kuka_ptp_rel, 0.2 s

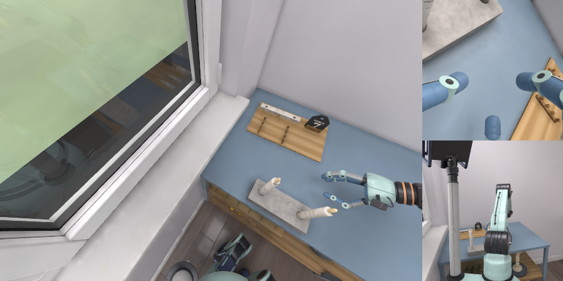R joints 3 35 91 41 81 -74, 423 137 119, -39 67 -63, 71 66 26, 55, tips 0 -36 147, 31 18 146, -30 18 146. Torso joints 184. Base. Head 54 60. Camera 17 264 656, 29 40 -87, 81 -59 0

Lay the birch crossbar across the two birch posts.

PTP_REL {A1 -5.07, A2 0.10, A3 -4.51, A4 -5.09, A5 -2.94, A6 3.27}
GRIP(55.5)
